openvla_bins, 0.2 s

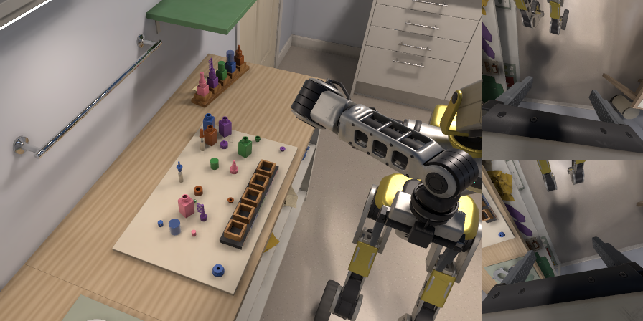R 307 167 763, -1 71 71, 90 32 -30, 110. L 615 209 700, -2 71 70, 90 32 -30, 110. Base. Camera 1837, 1 -71 -70

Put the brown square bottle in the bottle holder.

128 128 128 128 128 128 255 128 128 128 128 128 128 255 129 128 127
